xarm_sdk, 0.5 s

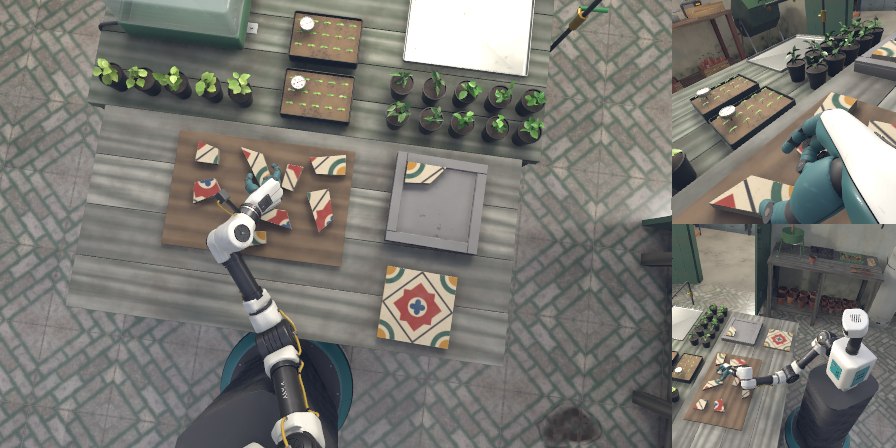R 668 -379 901, 73 -12 -67, -13 -99 4, 36, tips 15 12 124, 15 82 125, 6 44 74, -10 40 66, -21 39 59. Base. Camera 340 -428 2042, 9 -5 -99, -48 -87 0
arm.set_servo_cartesian([667.6, -378.9, 901.5, 176.8, -47.7, -4.9])
arm.set_gripper_position(320)
arm.move_thumb(15.2, 11.7, 124.5)
arm.move_index(15.4, 82.1, 125.3)
arm.move_middle(5.9, 43.6, 74.2)
arm.move_ring(-9.7, 39.9, 65.6)
arm.move_little(-21.3, 39.0, 58.9)
base.move(0.0, 0.0, 0.0)

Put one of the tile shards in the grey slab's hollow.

arm.set_servo_cartesian([670.1, -370.4, 888.8, 178.9, -36.9, -12.4])
arm.set_gripper_position(354)
arm.move_thumb(15.1, 9.3, 124.5)
arm.move_index(15.4, 84.5, 125.3)
arm.move_middle(6.0, 43.7, 74.6)
arm.move_ring(-9.8, 40.4, 65.2)
arm.move_little(-21.0, 39.1, 59.0)
base.move(-0.1, 0.2, 0.0)
